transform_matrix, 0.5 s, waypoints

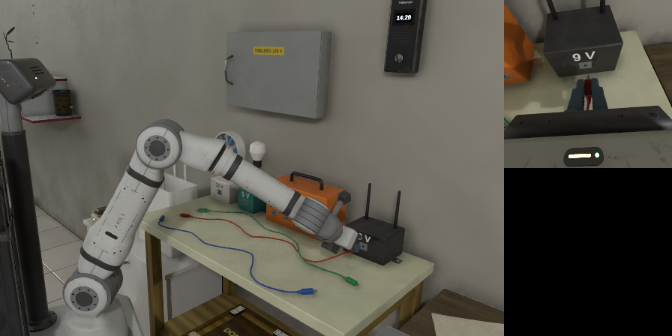R 692 -192 56, 78 21 -59, 26 -97 0, 11. Camera -4 -980 551, 43 86 -27, 90 -44 2
matrix: 0.572 0.259 0.778 0.692 0.157 -0.966 0.206 -0.192 0.805 0.004 -0.593 0.056; gripper: 0.011

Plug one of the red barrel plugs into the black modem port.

matrix: 0.564 0.309 0.766 0.699 0.187 -0.951 0.247 -0.189 0.805 0.004 -0.594 0.047; gripper: 0.000
